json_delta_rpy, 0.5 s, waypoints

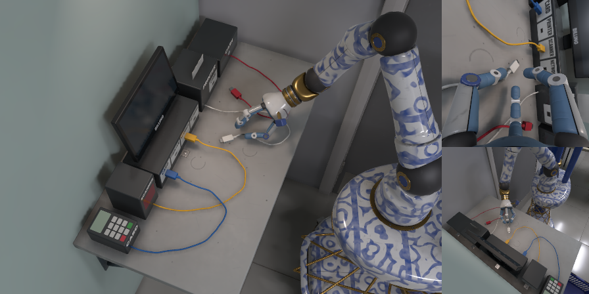R 480 -212 43, 78 32 -54, 58 -70 43, 34, tips 0 -26 146, 22 12 146, -22 13 146. Camera 493 611 1300, 3 -51 -86, -100 -6 0

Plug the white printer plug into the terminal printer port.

{"arm": {"position": {"x": 15.9, "y": 6.9, "z": -4.1}, "rotation": {"roll": -0.1, "pitch": 0.1, "yaw": -0.1}, "grip": 0.25, "index": {"index_x": 1.0, "index_y": 1.0, "index_z": 1.0}, "middle": {"middle_x": -0.2, "middle_y": 0.1, "middle_z": -0.3}}}
